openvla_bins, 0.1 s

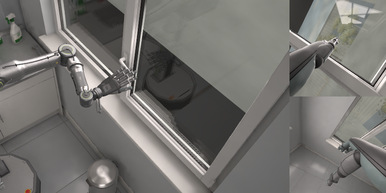R -472 224 850, -12 62 77, 65 63 -41, 114, tips 18 -13 147, 25 124 148, 5 125 149, -15 125 145, -33 123 122. L -134 -67 1664, 40 -19 90, -76 48 44, 39, tips 66 -123 88, 31 -167 120, 4 -192 107, -23 -180 106, -49 -152 93. Camera 2540, 12 -63 -77

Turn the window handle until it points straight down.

128 128 128 128 128 128 255 128 128 128 128 128 128 128 128 128 128 128 128 128 128 128 123 126 134 141 120 127 53 128 128 128 128 127 127 128 131 130 129 129 129 129 129 129
